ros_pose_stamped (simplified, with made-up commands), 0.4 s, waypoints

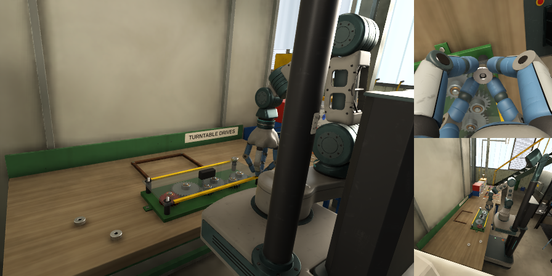R 281 -153 74, 0 0 -100, -51 86 0, 24, tips 0 -21 158, 21 0 158, 0 21 158, -21 0 157. Base. Camera -290 505 443, 77 -56 -30, -57 -82 6
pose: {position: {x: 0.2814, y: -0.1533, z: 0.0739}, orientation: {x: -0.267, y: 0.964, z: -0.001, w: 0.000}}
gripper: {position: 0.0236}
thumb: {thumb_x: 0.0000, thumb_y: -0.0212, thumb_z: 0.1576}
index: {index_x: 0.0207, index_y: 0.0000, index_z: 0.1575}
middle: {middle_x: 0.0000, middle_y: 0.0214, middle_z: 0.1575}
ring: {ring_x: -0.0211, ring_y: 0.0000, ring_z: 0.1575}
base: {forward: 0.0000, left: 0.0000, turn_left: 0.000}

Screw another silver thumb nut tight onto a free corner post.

pose: {position: {x: 0.2813, y: -0.1534, z: 0.0736}, orientation: {x: 0.189, y: 0.982, z: -0.001, w: -0.001}}
gripper: {position: 0.0067}
thumb: {thumb_x: 0.0000, thumb_y: -0.0052, thumb_z: 0.1496}
index: {index_x: -0.0013, index_y: 0.0000, index_z: 0.1455}
middle: {middle_x: 0.0000, middle_y: -0.0016, middle_z: 0.1455}
ring: {ring_x: 0.0009, ring_y: 0.0000, ring_z: 0.1455}
